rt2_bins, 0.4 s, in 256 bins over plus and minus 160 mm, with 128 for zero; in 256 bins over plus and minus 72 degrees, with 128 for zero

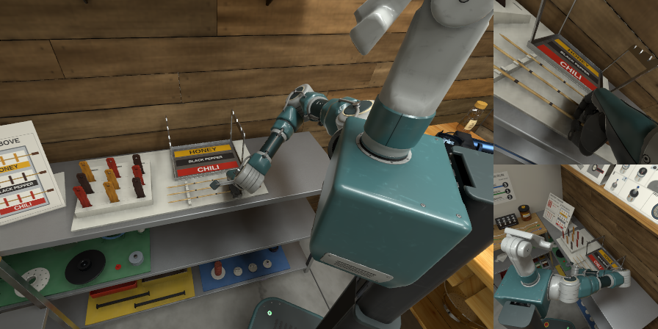R 395 -249 17, 5 -6 -100, 62 -78 8, 0, tips 18 36 106, 19 52 108, 6 43 71, -10 40 64, -21 39 57. Base. Camera 146 370 760, 23 -71 -67, -93 -37 7

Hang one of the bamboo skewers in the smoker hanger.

0 128 128 132 128 128 128 255 128 128 128 128 128 128 128 128 124 128 128 125 128 128 126 128 128 128
